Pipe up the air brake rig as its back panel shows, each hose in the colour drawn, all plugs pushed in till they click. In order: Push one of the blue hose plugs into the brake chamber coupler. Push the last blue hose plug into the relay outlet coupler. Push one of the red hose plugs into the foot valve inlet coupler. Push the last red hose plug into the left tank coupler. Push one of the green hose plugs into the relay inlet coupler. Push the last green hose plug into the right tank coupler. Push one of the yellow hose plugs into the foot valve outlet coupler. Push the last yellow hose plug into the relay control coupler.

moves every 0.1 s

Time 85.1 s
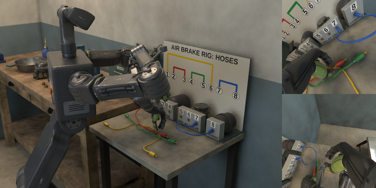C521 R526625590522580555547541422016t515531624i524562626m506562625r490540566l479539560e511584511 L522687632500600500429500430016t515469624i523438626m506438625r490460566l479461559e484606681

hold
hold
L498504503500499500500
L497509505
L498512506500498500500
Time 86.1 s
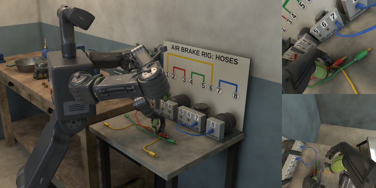C521 R526625590522580555547541422016t515531624i524562626m506562625r490540566l479539560e511584511 L522695634500600500431500428016t515469624i523438626m506438625r490460566l479461559e483610680

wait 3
L498500501
hold
hold
Lt500495500i500506500m500505500
hold
Li500506500m500505500
Lt500495500i500507499m500505500
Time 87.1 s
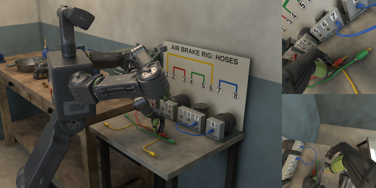C521 R526625590522580555547541422016t515531624i524562626m506562625r490540566l479539560e511584511 L522695634500600500431500428007t515465624i524443626m506442626r490460566l479461559e483610681

Li500507500m500505500
Lt500495500i500506500m500506500
Lt500494499i500507498m500507499
Lt500497499i499507498m500508499
Lt500486496i498509497m499507496
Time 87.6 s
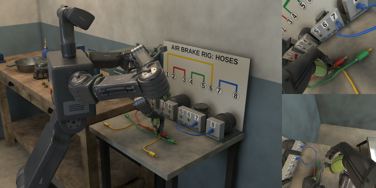C521 R526625590522580555547541422016t515531624i524562626m506562625r490540566l479539560e511584511 L522694635500600500431500428003t516465626i525448626m507446627r490460566l479461559e483610681

Lt502468486i494518493m498515491r500499498l500500498
Lt506453473i491525488m497522485r500500497
Lt507450468i490527485m497524483l501500497
Lr500500497
Lr500500497l501499498
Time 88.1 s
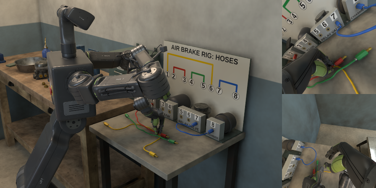C521 R526625590522580555547541422016t515531624i524562626m506562625r490540566l479539560e511584511 L522695634500600500431500428000t516463625i525448626m507448626r490460562l479461556e483610681

Ll500500498
Lr500500497l500500498
Ll500500498
L498496504499499500500t507450468m497524484r500499497l500499498
L495488511498497501500l500499498
L493483517497492502500r500499498l500499498
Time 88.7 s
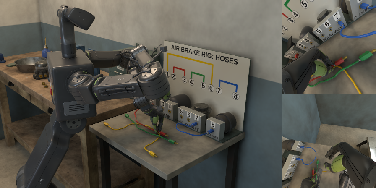C521 R526625590522580555547541422016t515531624i524562626m506562625r490540566l479539560e511584511 L521693636499600499432499427000t516463625i525448626m507448626r490459558l479459553e482609683

L490484519496487502500m497524484r500499498
L489489518495484503500i489528485l500499499
L489494517494483503500r500499499
L489496516494483503500r500498499
L490497515493484503500m497524484
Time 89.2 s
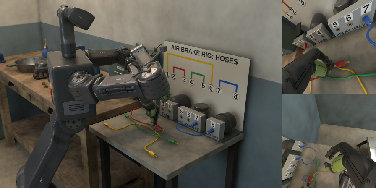C521 R526625590522580555547541422016t515531624i524562626m506562625r490540566l479539560e511584511 L515688646496599487459486410000t516463625i525449626m506449626r490458556l478458551e478607693

L490497516493484502500
L490497516494483501500
L490497516494483501500
L491497515493484501500t507449468
L492498514493484501500
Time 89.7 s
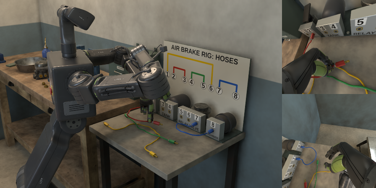C521 R526625590522580555547541422016t515531624i524562626m506562625r490540566l479539560e511584511 L511687654499596474488474404000t516463625i525449626m506449626r490457556l478458551e471608703

L493498514493483500500
L493497514494483499500
L493497515494484499500
L493497514493484499500
L494497514493483498500
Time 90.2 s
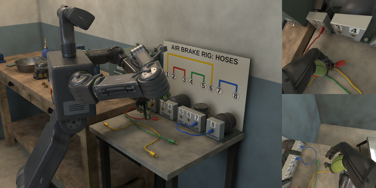C521 R526625590522580555547541422016t515531624i524562626m506562625r490540566l479539560e511584511 L509686660509593464515463408000t516463625i525449626m506449626r490457556l478458551e463610711

L495497514494483498500
L495498514494484498500
L495498513494484497500
L496497513494483496500
L498497513494483496500
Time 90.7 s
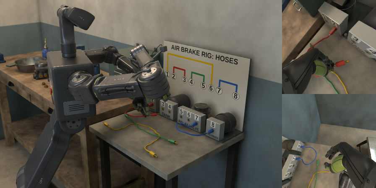C521 R526625590522580555547541422016t515531624i524562626m506562625r490540566l479539560e511584511 L508684668528587459542450424000t516463625i525449626m506449626r490457556l478458551e454611719

L500498514495484496500
L502500513495485496500
L506501512496488497500
L509502509497491498500
L509502507499494498500
